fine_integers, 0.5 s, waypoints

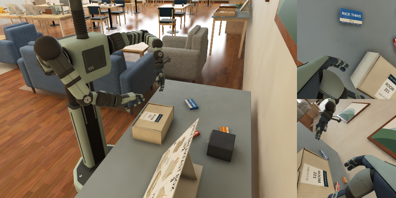R 443 -28 205, 15 45 -88, 29 83 48, 70, tips 13 -2 105, 20 81 105, 5 80 105, -8 34 56. L 356 277 163, 37 -86 -36, -8 -41 91, 70, tips 12 2 105, 20 -81 105, 5 -80 105, -8 -34 55. Base. Camera 1051 -631 761, -56 65 -52, 77 64 -4
44258,-2773,20481,4874,29366,7459,6951,1269,-170,10474,1998,8053,10525,543,8029,10531,-832,3371,5600,35586,27702,16280,19567,1657,4212,7017,1229,235,10453,1988,-8066,10544,548,-8019,10546,-845,-3382,5530,0,0,0

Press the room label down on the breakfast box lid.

42430,7965,14627,4988,29312,7552,6922,1278,-159,10477,1995,8074,10521,539,8050,10532,-830,3371,5610,35627,27794,16230,19562,1658,4206,7023,1236,224,10456,1985,-8086,10541,544,-8039,10546,-845,-3401,5552,-5,-9,-1
